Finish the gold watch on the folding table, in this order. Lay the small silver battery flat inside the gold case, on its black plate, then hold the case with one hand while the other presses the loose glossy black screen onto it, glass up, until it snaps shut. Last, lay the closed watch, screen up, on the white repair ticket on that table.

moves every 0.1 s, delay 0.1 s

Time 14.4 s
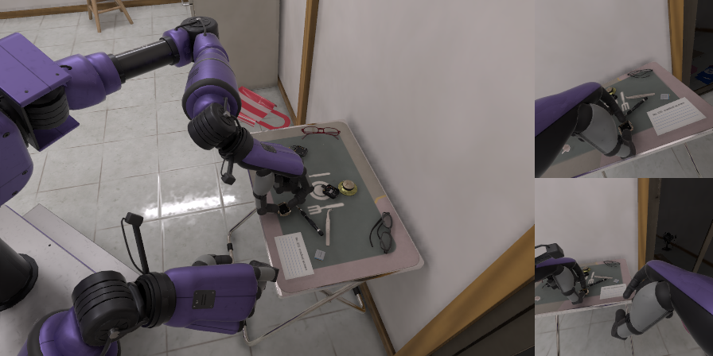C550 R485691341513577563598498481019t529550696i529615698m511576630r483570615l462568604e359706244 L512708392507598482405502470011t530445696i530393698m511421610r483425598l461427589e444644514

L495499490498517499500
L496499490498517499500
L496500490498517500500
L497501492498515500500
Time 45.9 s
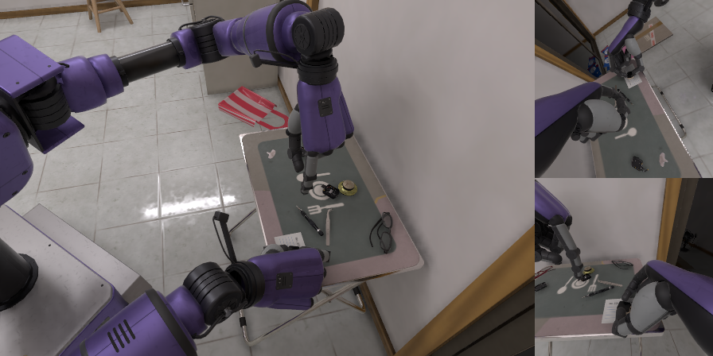C550 R518709359507577564600498492011t530554696i530606699m511577616r482573603l462571594e380654242 L522676419484591538465458584000t557364665i550308713m509430612r483434603l462435596e453639504

Rt500501500i500500501m500500499l500501500
Rt500498500i500502500l500501500
Rt500497500i500503500l501500500
Rt500494500i499507499m500500502r500499502l501499502
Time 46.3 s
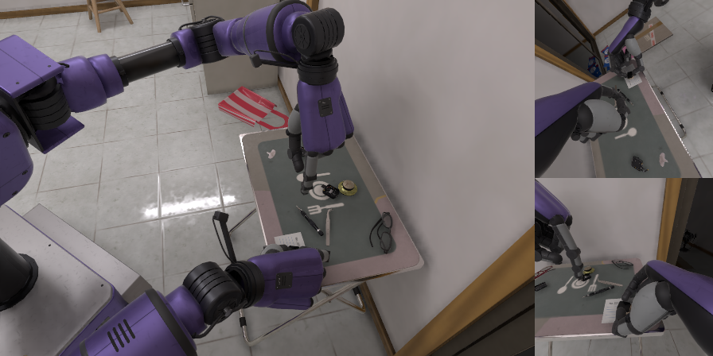C550 R518709359507577564600498492011t530554696i530606699m511577615r482573603l462572594e380654242 L522676419484591538465458584000t557364665i550308713m509430612r483434603l462435596e453639504

Ri499508499m500499508r500499503l501497505
Rm500499510r500499503l501498507
Rm500499509r500500503l501498507
Rm500500506r500500503l501499504
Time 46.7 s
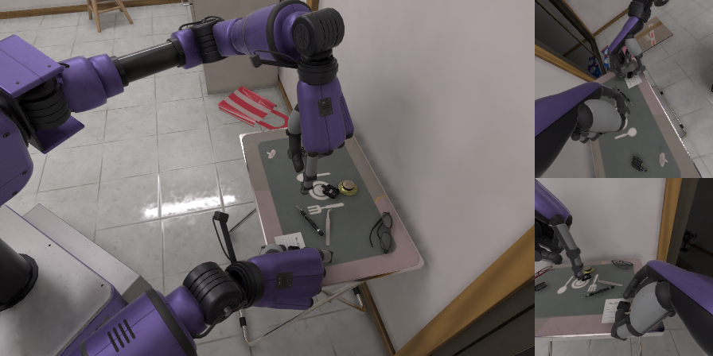C550 R518709359507577564600498492021t530548696i529615698m511576623r482572607l462569599e380654242 L522676419484591538465458584000t557364665i550308713m509430612r483434603l462435596e453639504

Rt500501500r500500503l501500503
Rm500500502r500500504
hold
Rm500500501r500499503
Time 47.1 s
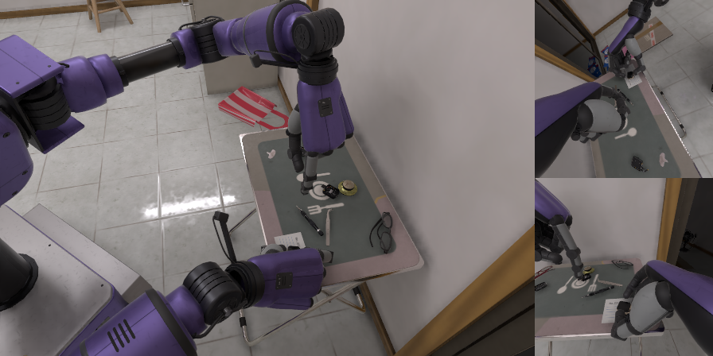C550 R518709359507577564600498492021t530548696i529616698m511576628r482572610l462568603e380654242 L522676419484591538465458584000t557364665i550308713m509430612r483434603l462435596e453639504

R498492500t498495503i498506505r500499502
R498481500t498492506r500499502e502495502
R493469499i499505504r500499502e501488496
R484462497e498485488
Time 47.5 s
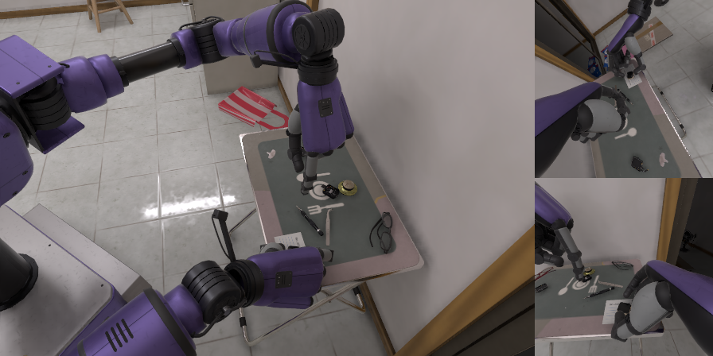C550 R518706359507576564600498491028t528544699i528621702m511576629r483571614l463569604e380652242 L522677419484591538465458584000t557364665i550308713m509430612r483434603l462435596e453639504

R475461496t499499501e494485480
R469463495e492488477
R468468495t500499500e491483477
R470473495t500500499e492474480
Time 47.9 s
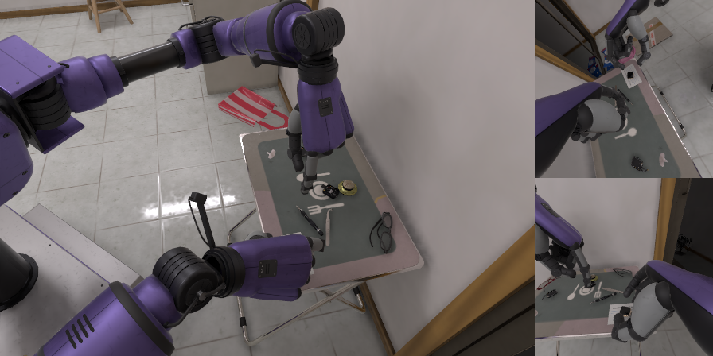C550 R509690357509576564599496490031t527541703i528622704m511576629r483570616l463569604e377643231 L522676419483591538465458584000t557364665i550308713m509430612r483434603l462435596e453639504

R475478496e493479485
R481484497e496492491
R488490498
R494496500
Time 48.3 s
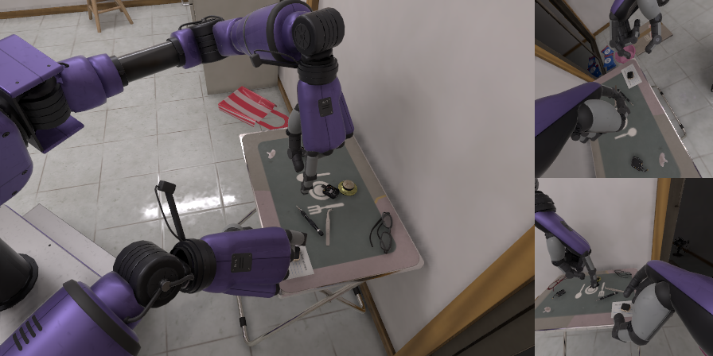C550 R499680355510576564599496490031t527541702i528622704m511576629r483570616l463569604e373631222 L522676419484591538465458584000t557364665i550308713m509430612r483434603l462435596e453639504

hold
hold
R499500500
hold
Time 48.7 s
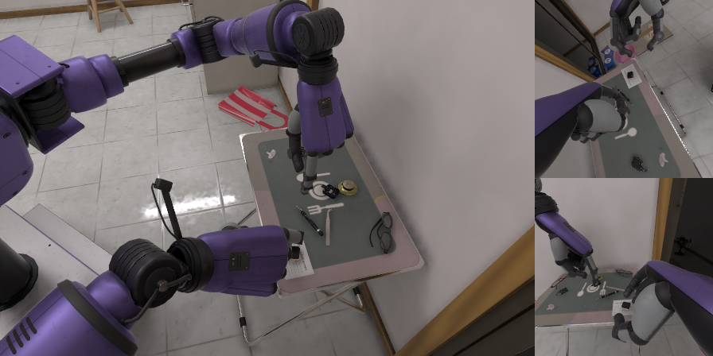C550 R497679355507577564600498491031t527541702i528622704m511576629r483570616l463569604e373631222 L522676419484591538465458584000t557364665i550308713m509430612r483434603l462435596e453639504

hold
R499499500
R499499500
hold
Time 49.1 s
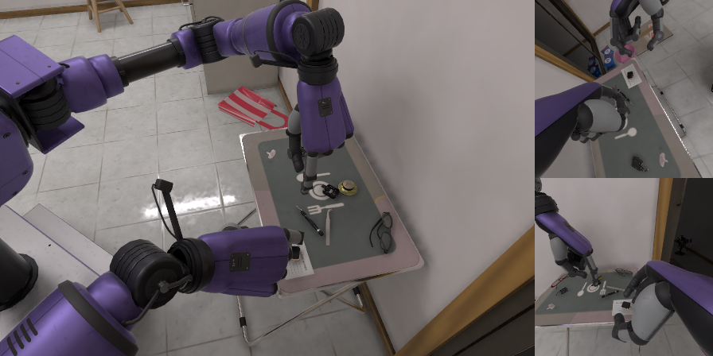C550 R497679354507577564600498492031t527541702i528622704m511576629r483570616l463569604e373631222 L522676419484591538465458584000t557364665i550308713m509430612r483434603l462435596e453639504

hold
hold
hold
hold
